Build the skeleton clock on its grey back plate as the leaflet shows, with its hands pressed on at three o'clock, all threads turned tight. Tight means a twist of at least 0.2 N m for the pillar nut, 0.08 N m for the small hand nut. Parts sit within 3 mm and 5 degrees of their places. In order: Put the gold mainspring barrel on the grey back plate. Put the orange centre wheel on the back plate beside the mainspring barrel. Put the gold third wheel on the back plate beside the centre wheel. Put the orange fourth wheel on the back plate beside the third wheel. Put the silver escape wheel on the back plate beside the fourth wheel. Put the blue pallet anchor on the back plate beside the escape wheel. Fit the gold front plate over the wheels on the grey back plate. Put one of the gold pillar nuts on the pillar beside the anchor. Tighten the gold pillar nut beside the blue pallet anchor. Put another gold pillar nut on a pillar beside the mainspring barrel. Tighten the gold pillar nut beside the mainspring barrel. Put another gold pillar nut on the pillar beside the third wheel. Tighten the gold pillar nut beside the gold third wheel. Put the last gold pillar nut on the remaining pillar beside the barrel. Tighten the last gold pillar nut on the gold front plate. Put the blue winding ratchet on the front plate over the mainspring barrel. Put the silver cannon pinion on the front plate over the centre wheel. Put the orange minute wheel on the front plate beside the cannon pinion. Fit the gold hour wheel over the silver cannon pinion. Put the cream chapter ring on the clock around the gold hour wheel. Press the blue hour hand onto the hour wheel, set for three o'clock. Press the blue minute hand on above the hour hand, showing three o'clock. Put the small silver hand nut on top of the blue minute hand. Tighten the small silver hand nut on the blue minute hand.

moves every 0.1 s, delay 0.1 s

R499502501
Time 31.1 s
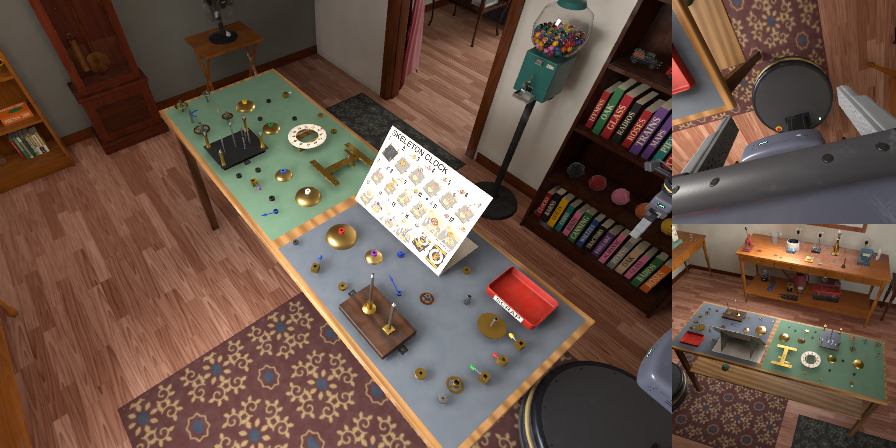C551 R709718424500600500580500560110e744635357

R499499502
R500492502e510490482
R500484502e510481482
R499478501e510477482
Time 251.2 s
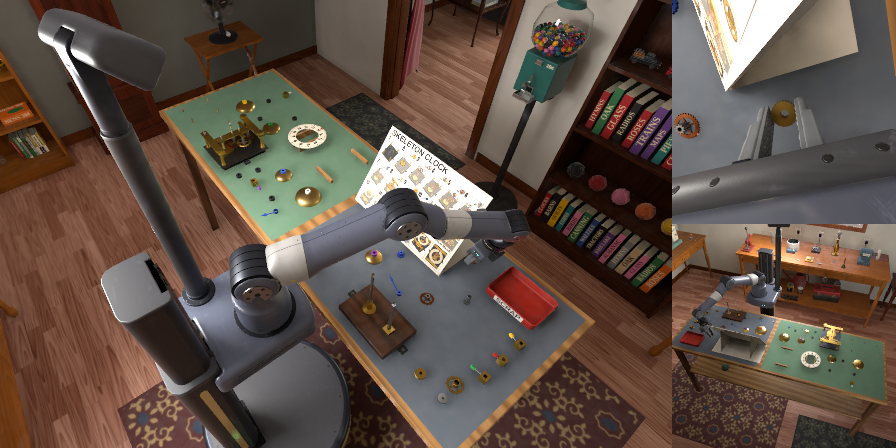C551 R601757429483596524580500559026e534673397

R499446499
R499447500
R499447500
R497448501
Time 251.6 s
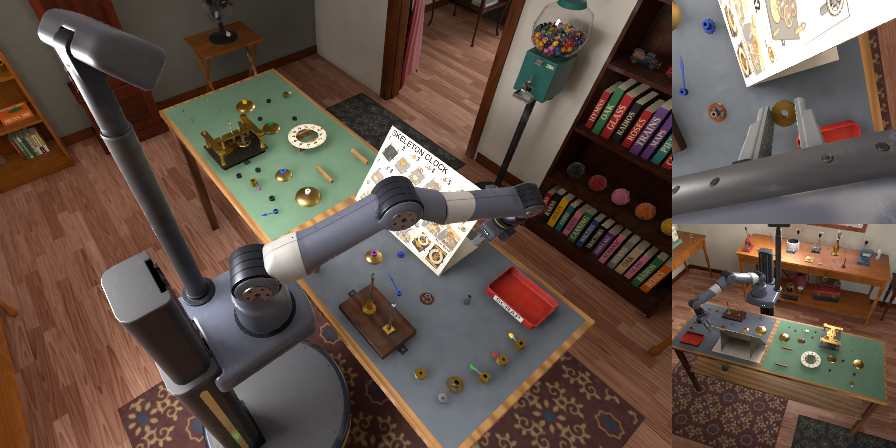C551 R601734428483596523580500559026e530663396

R487453505500497499500
R475463511500493498500
R463482517499489498500
R455498521499487497500
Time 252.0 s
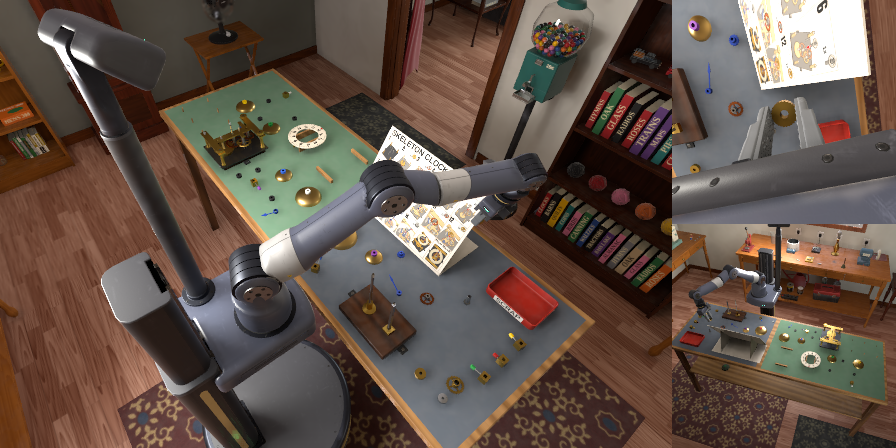C551 R594715432483596522576498565026e524653397

R452507524499486497500
R451507524499485497500
R452508523499485497500
R452507523499486498500
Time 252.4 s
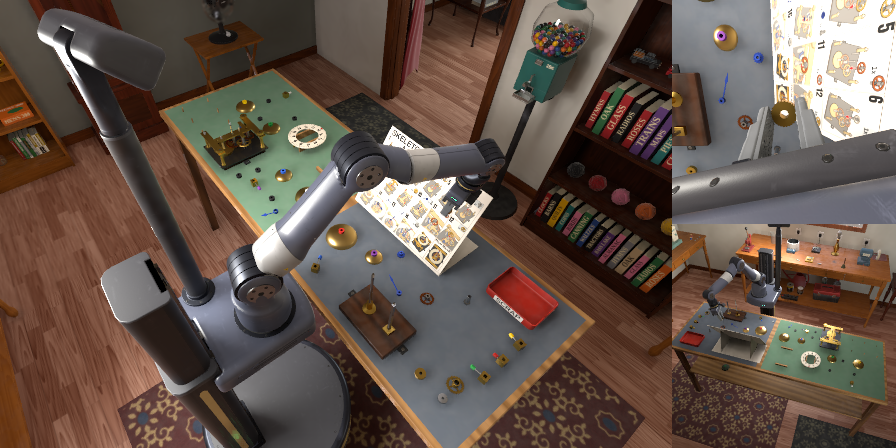C551 R574718442483597517560497580026e510638401

R451507523499486498500
R452507522499485498500
R452507523499485498500
R453507523499486498500
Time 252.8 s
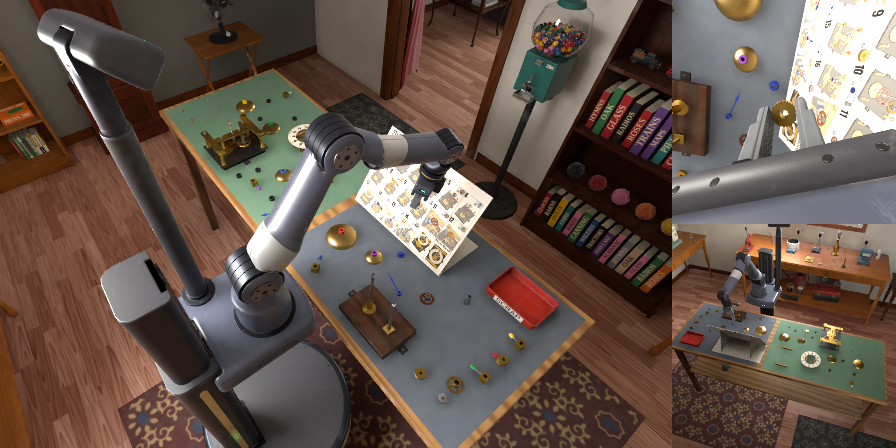C551 R553721453484598511541496591026e498630406

R452508523499486499500
R452507522499486499500
R452507523499485499500
R452507523499485499500
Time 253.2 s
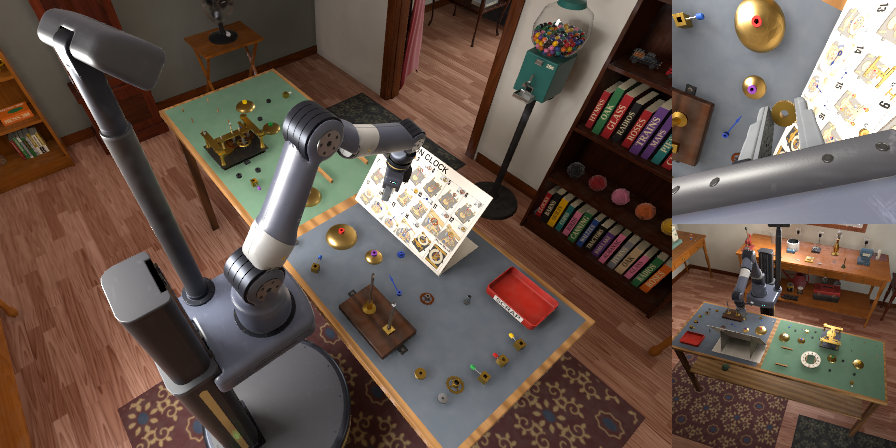C551 R533724463485599506521498598026e487626410

R453507523499486499500
R453507522499486500500
R452508523499485500500
R453507523499485500500
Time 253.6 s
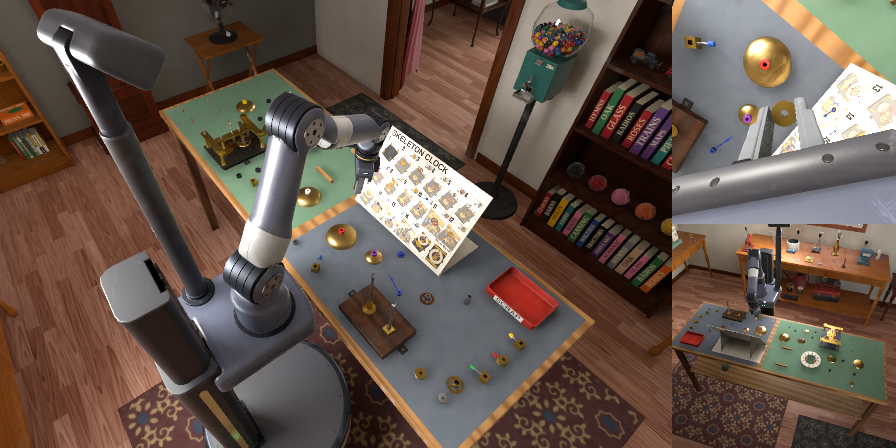C551 R512727474485599500499500600026e479624415

R452507523499485500500
R453507522499486501500
R452508523499486501500
R454507523499486501500
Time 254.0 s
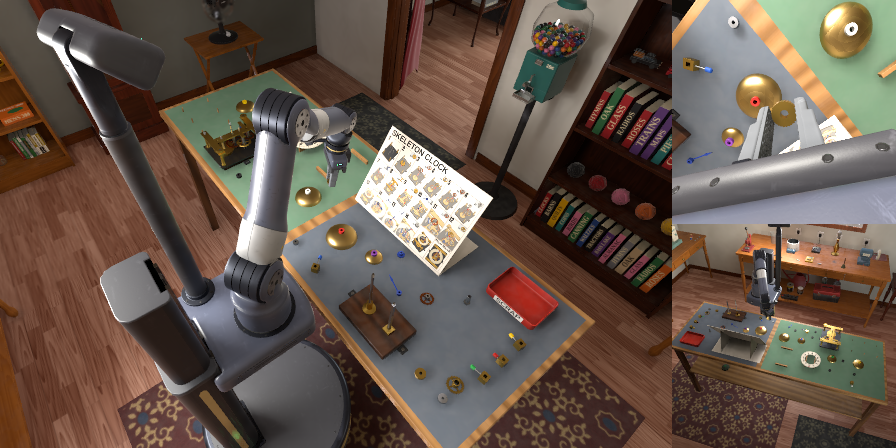C551 R491730484486599495477502597026e471625421

R453507523499485501500
R453507523499485501500
R453507523499486501500
R452507523499486502500
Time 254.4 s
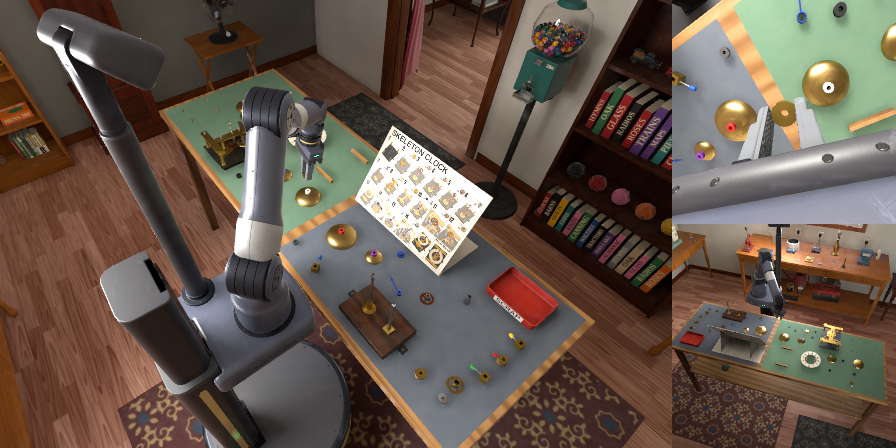C551 R471733495487599490456503590026e464629430

R453507522498486502500
R453507523499485502500
R453507523499485502500
R453507522499486503500
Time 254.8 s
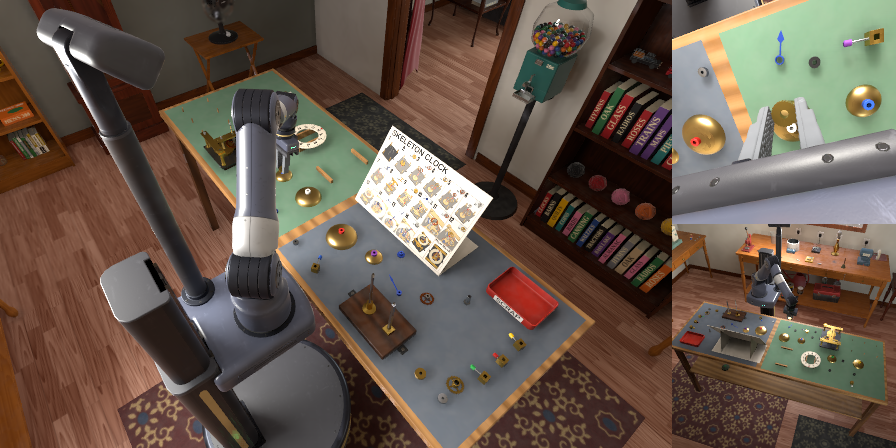C551 R450736505487598484438504578026e455635439

R452507523498486503500
R453507523498486503500
R453507523499486503500
R454506523499486503500
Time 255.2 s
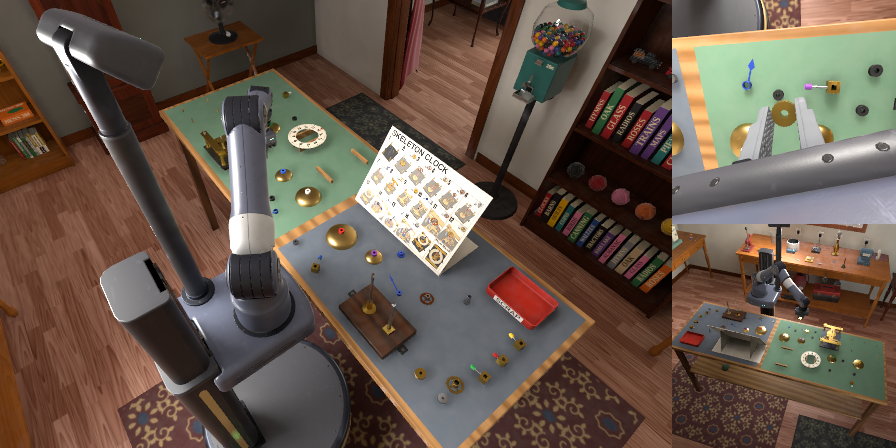C551 R430739515488597479422504563026e446646449

R453506523499486503500
R456507521499487503500
R464506517499490503500
R473504513499492503500
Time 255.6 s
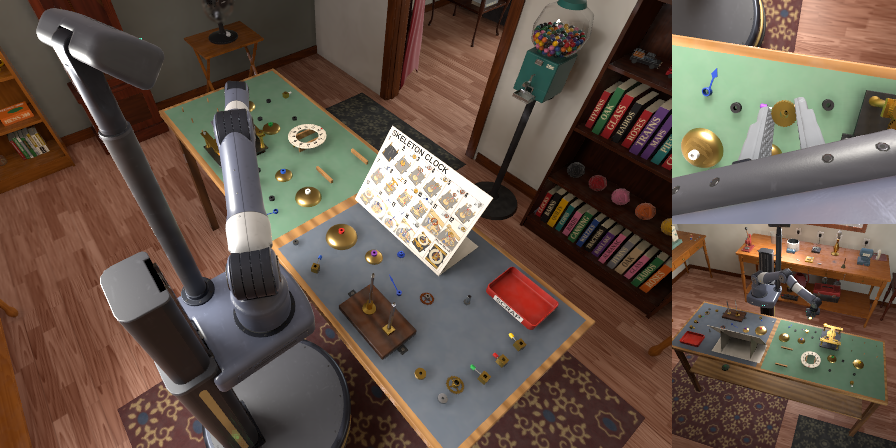C551 R410741525489596474411502546026e435661459

R487502506
R496501501
hold
hold
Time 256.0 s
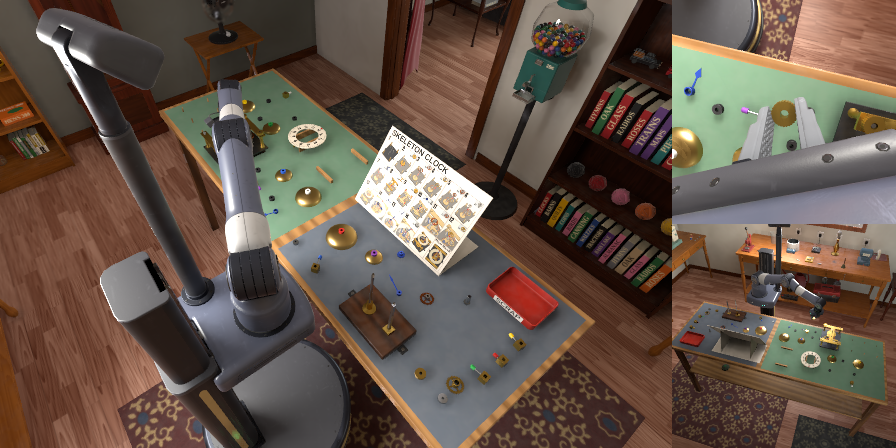C551 R405742528488595473409500541026e432671462

hold
hold
R502500498
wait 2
R501501498
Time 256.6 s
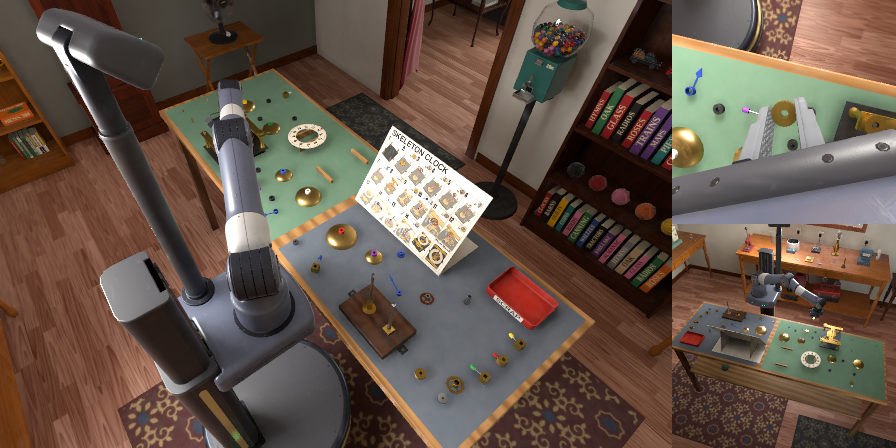C551 R405742528488596473409500541026e432670462

hold
hold
B500503500
B501512500
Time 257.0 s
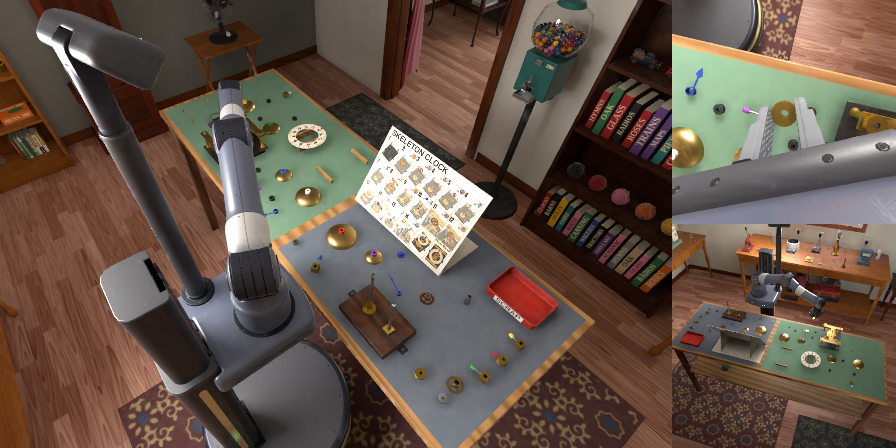C551 R406742527488595473409500541026e432670462

B501525500
R499502501 B502538500
B502548501
B503556501
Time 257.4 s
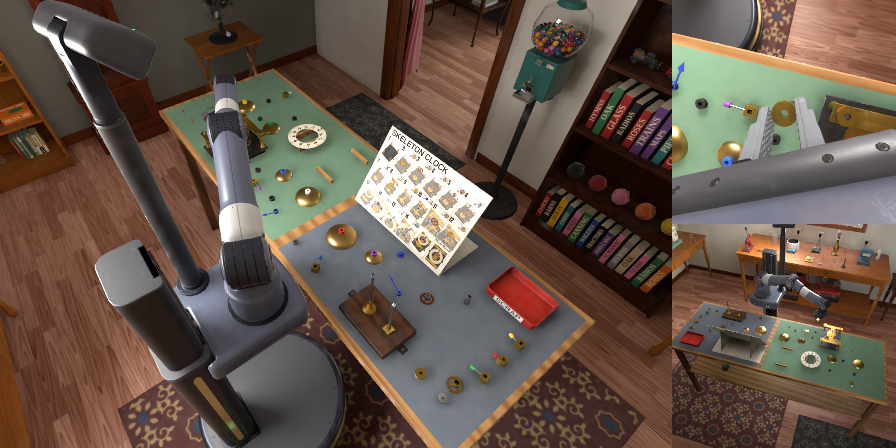C551 R399742538488596473409500541026e426671470

B503562501
B503563500
B503563500
B503560500
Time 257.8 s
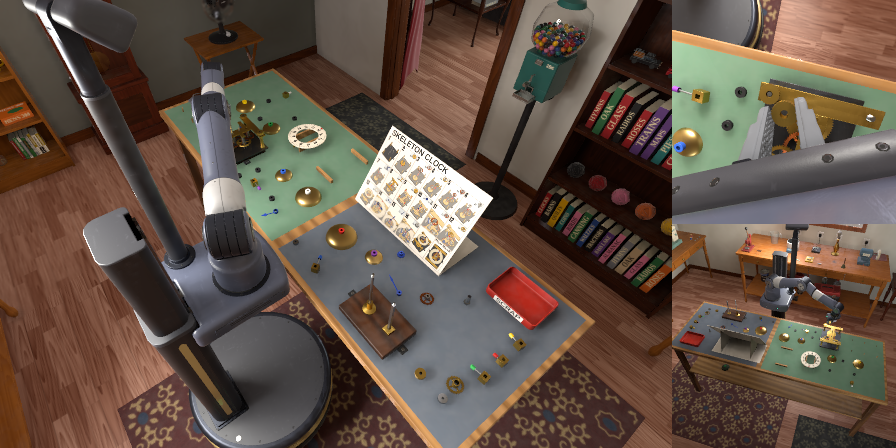C551 R384742560488595473409500541026e412671492

B502552501
B502544501
B502533501
B501520500
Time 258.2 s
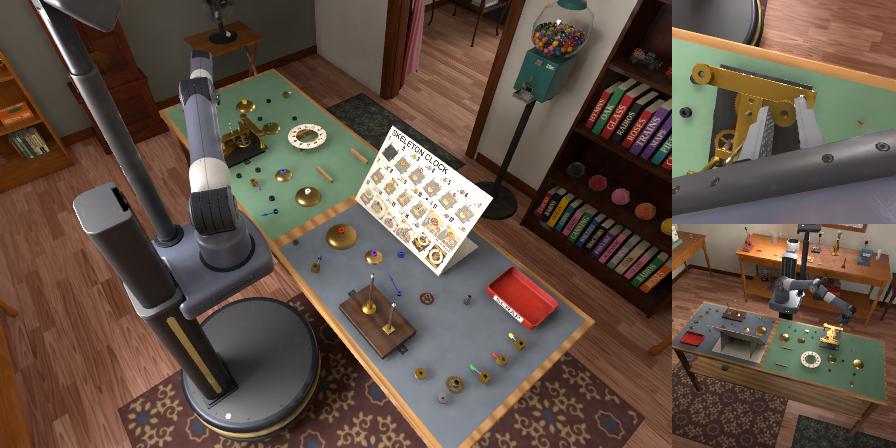C551 R372742578488595473409500541026e399670511

hold
hold
R500500497500499500500 B500500500
R498504497500493500500
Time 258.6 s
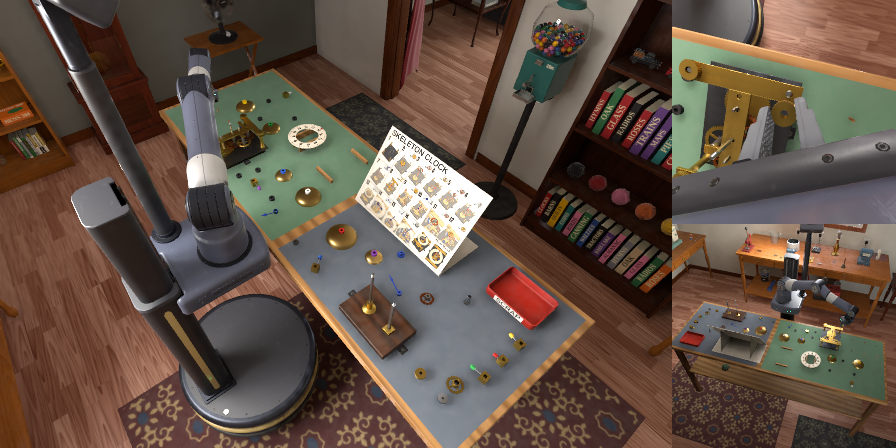C551 R370742580488596473409500541026e397670515

R496507495500487500500
R496508493500484500500
R497507492500484500500
R497512494500488500500
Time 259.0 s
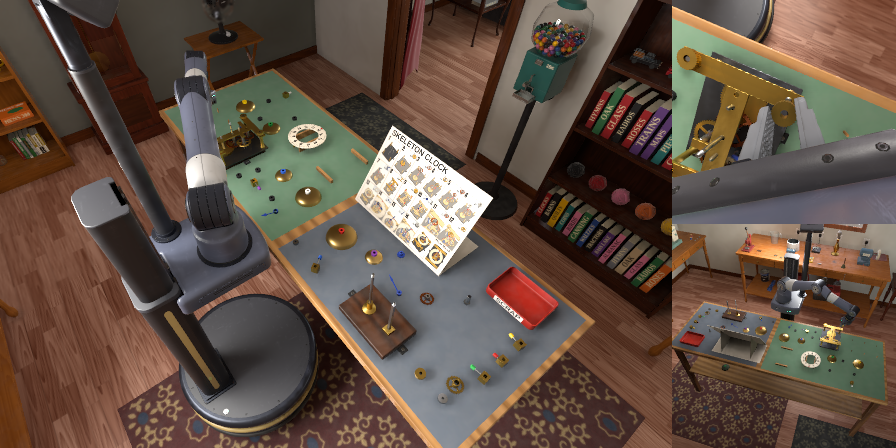C551 R369744579493595471403500523026e395671515

R498515496500492500500
R500511497
hold
R501500499
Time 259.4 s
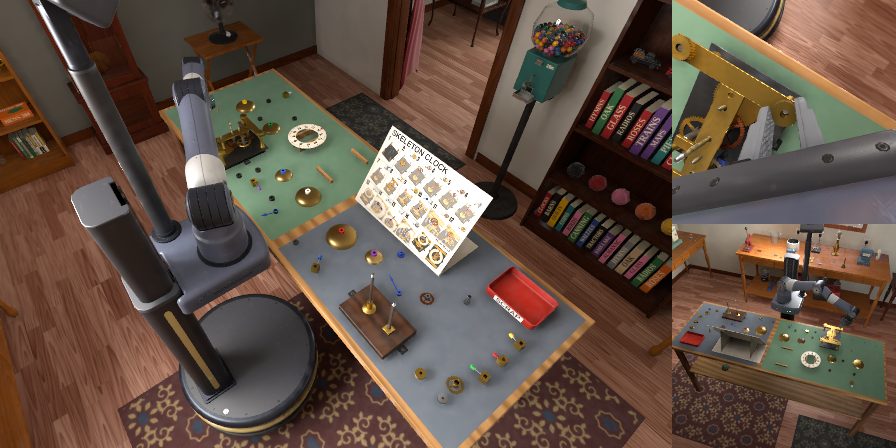C551 R368749578497595470401500513026e393673516

hold
R500501499
R500503498501500500500
R500506498501500501500
R500507498
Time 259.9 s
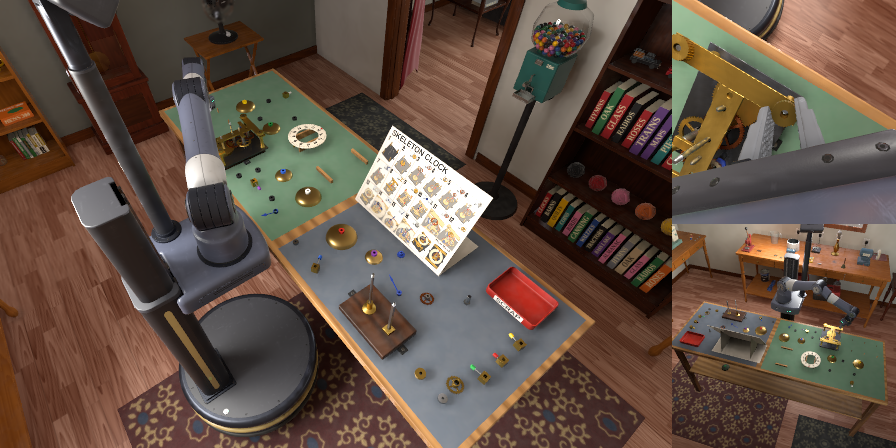C551 R368750577496596471401500513026e393673515

R500507499
R500507499
R500507499
R500504498
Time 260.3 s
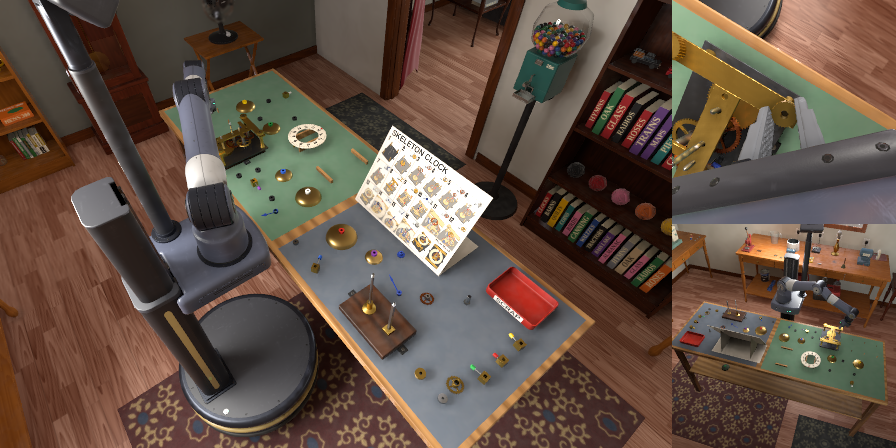C551 R368753578496596471401499513026e393673516

hold
hold
R500503498500500500510
R500503498500500500509
hold
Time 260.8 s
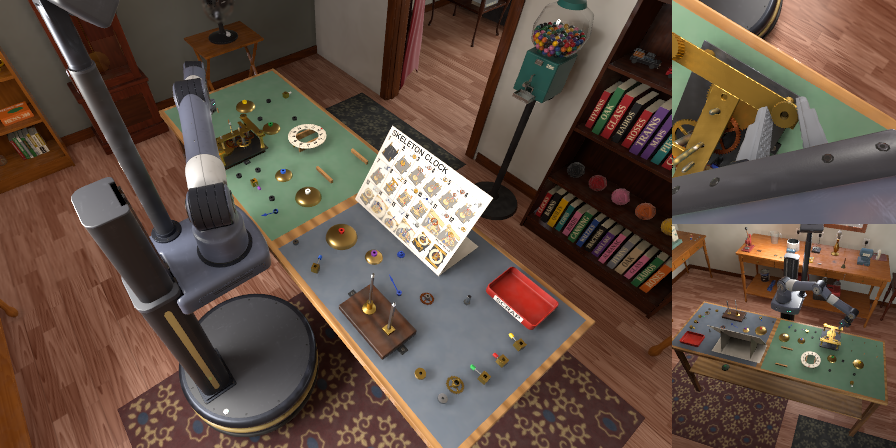C551 R368753577496596471401500513033e393674516

hold
R501500500501500500500
R501501500506500499500
R500501500511500499500
